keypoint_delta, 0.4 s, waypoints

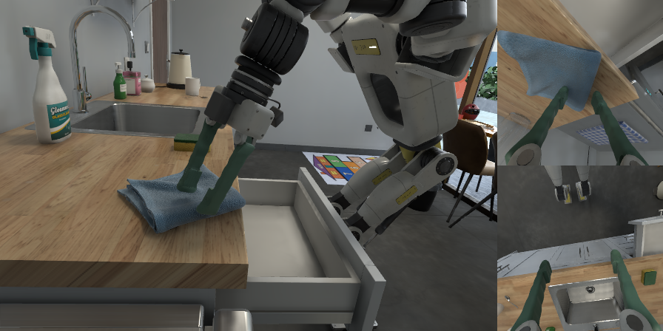R 150 -30 1184, 0 100 0, 8 0 -100, 124. L -60 209 431, -37 92 -13, 61 14 -78, 50. Camera 1164, 3 34 94, 100 -8 0

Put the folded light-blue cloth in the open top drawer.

R500500500 L500519501499499499499499499
